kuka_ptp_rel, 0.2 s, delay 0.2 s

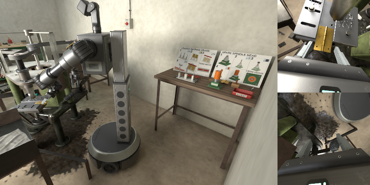R joints 83 30 -115 121 -61 -23 117, 403 -172 752, 7 12 -99, -86 50 0, 81. L joints 57 4 -94 69 -40 -66 -43, 615 30 674, 66 12 -74, 17 -98 0, 74. Torso joints 689. Base. Camera -327 1132 1330, 5 -90 -44, -100 -6 0

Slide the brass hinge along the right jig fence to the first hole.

R: PTP_REL {A1 -0.30, A2 -5.92, A3 -0.14, A4 -3.58, A5 0.21, A6 0.63, A7 2.76}
L: PTP_REL {A1 2.75, A2 2.36, A3 -4.70, A4 2.58, A5 3.79, A6 5.38, A7 -3.54}
L: GRIP(16.5)
